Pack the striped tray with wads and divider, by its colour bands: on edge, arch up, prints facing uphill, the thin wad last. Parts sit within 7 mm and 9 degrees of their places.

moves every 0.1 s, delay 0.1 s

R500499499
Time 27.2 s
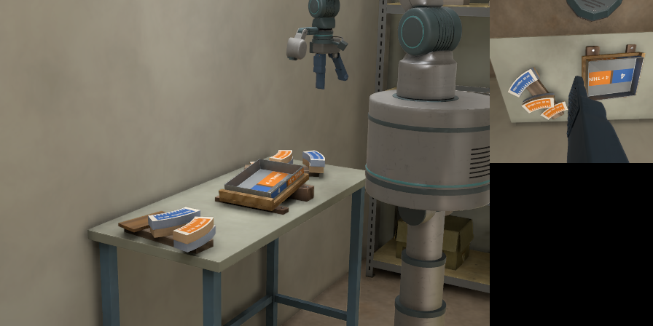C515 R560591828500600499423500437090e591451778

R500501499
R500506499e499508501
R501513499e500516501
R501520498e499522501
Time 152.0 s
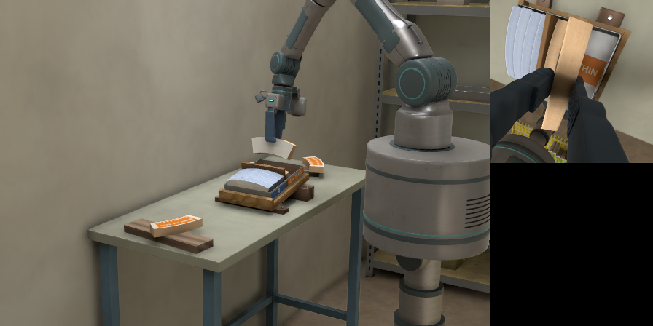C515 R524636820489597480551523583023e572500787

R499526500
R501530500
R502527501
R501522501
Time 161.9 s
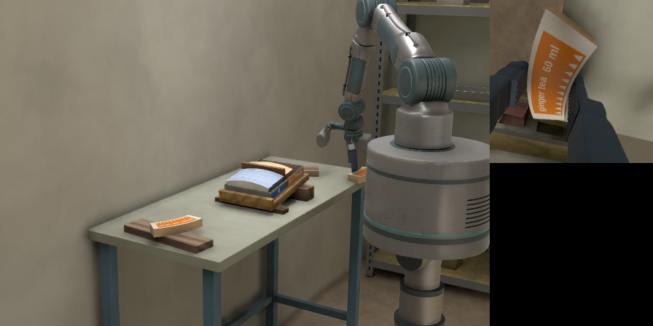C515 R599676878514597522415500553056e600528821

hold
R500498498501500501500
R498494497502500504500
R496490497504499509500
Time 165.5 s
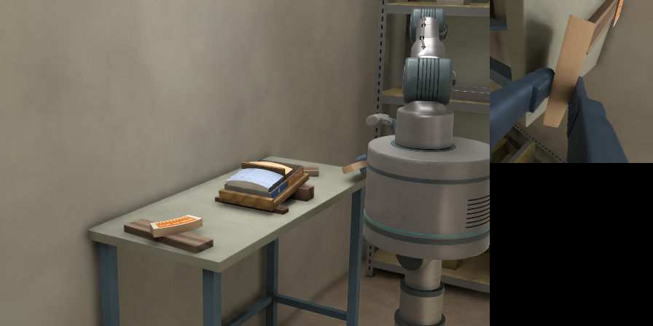C515 R598662873435548559467412535023e639536825

R452473468467527490500
R450475465467532491500
R448477464471528489500
R448478463474520485500
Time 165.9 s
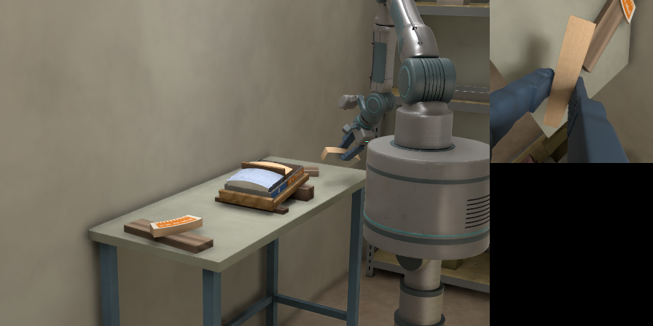C515 R579651861463580547479443580023e607506809

R448479463476511482500
R448479464478506480500
R447481463478515486500
R445482463478529493500
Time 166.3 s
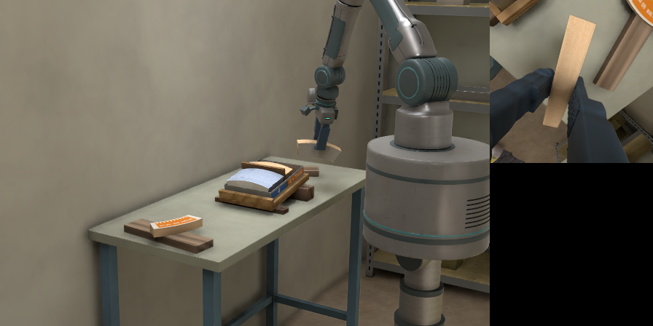C515 R558643845494598521488479597023e585496791

R445483463477537498500
R446485465476537500500
R456488473480529501500
R470493482485519501500
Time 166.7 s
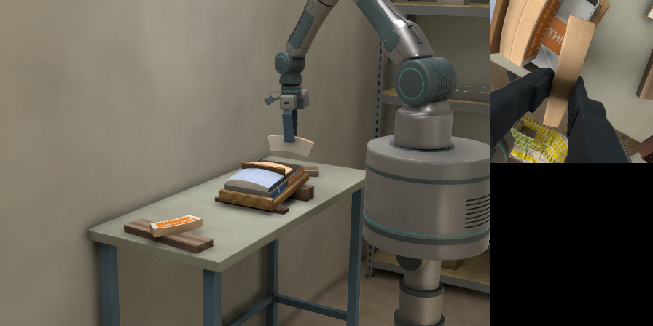C515 R535636830504599488535510593023e574500788

R485496491492510500500
R495499498497504500500
hold
hold
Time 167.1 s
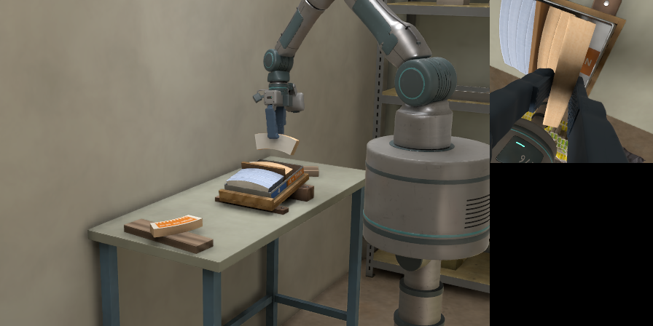C515 R526634824501596474551522583023e570503790

hold
R501499500
R502499500
R503499500
hold
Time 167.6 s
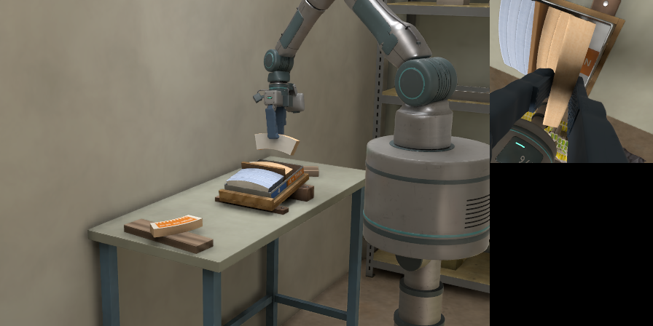C515 R526634825500596474551522583023e570504790

hold
hold
R500503499
R500509499
R499517499499500499500
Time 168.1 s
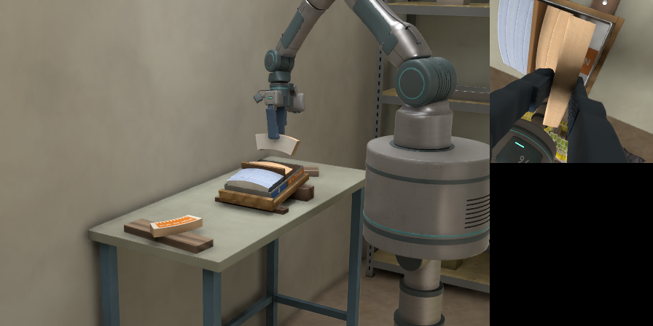C515 R527635825500597474551522583023e570504790

R499524500
R499528500
R501528500
R501524501
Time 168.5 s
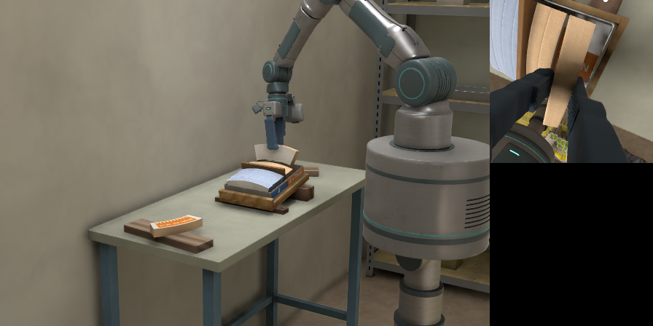C515 R526645825502596473551523583023e567511794

R501518500
R501511500
R501506499
hold
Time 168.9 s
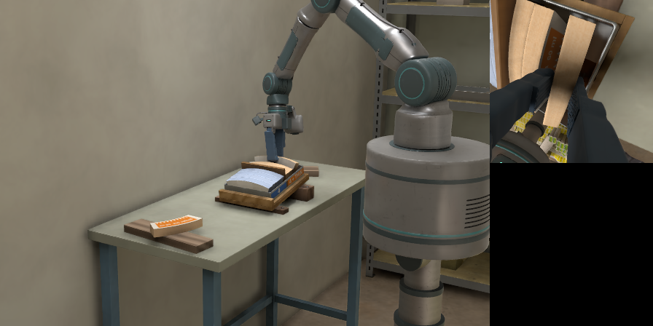C515 R526653825501596473551523583023e565516797

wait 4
R500498499
hold
hold
hold
R501499500500500500510
R502497501500500500505
R502492500
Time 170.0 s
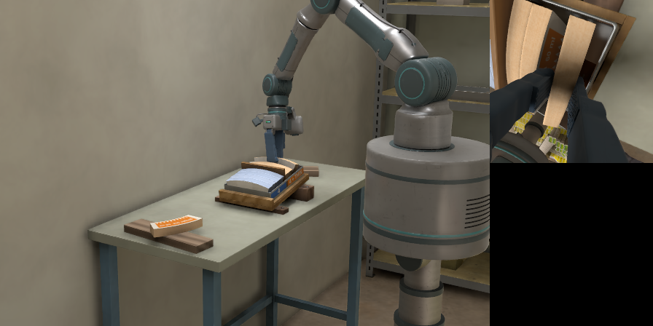C515 R526654825501596473551523583023e564516797

R501486500
R500480497
R498478494500499500500
R495483491500498500500
